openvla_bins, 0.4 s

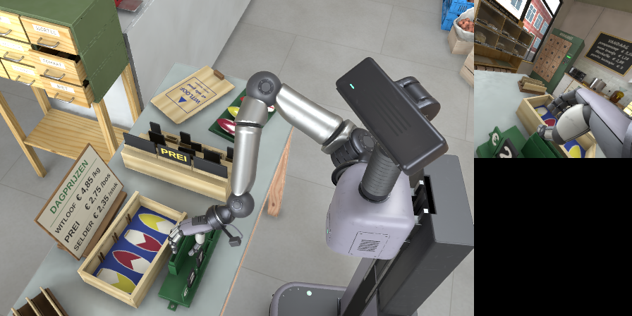R -140 242 1206, -34 81 47, -94 -24 -25, 30, tips 13 18 104, 17 61 105, 3 60 105, -11 61 102. Base. Camera 2123, 0 -60 -80

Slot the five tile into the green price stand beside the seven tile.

114 71 158 164 85 110 94 128 128 128 128 128 128 129 129 128 128 128 128 128 128 128
